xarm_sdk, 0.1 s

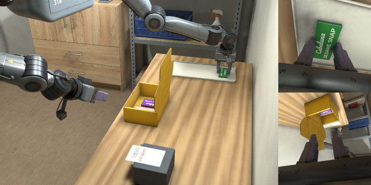R 312 -158 229, 3 81 -58, -100 2 -1, 33. L 486 618 21, -6 20 -98, -95 -31 0, 44. Base. Camera 923 -836 784, -47 71 -52, 84 54 -2
right.set_servo_cartesian([312.0, -158.2, 229.0, -178.7, 54.5, -90.3])
right.set_gripper_position(294)
left.set_servo_cartesian([486.3, 618.0, 20.8, -179.9, 12.2, -71.8])
left.set_gripper_position(398)
base.move(0.0, 0.0, 0.0)

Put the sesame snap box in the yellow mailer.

left.set_servo_cartesian([485.5, 614.9, 38.8, -179.9, 12.2, -72.0])
left.set_gripper_position(376)
base.move(-0.1, 0.0, 0.0)
